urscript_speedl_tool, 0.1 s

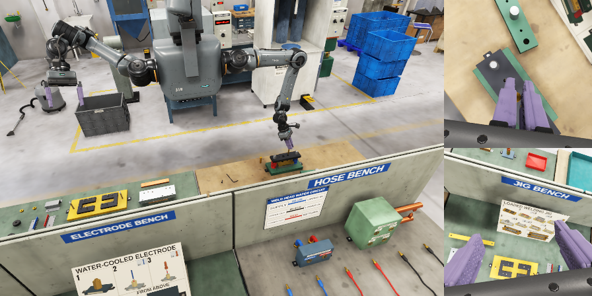R -620 470 892, 13 81 -58, -79 -26 -55, 94. L 413 1039 1307, 39 89 -23, -51 0 -86, 11. Base. Camera 2072, -2 62 78, 100 3 0

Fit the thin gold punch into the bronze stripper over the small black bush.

speedl(in_tool([0.000, 0.000, 0.000, 0.00, 0.00, 0.00]), a=5) # right
rq_move(0) # right
speedl(in_tool([-0.006, 0.000, 0.009, 0.00, 0.00, 0.00]), a=5) # left
rq_move(255) # left
set_base([0.000, 0.000, 0.00])
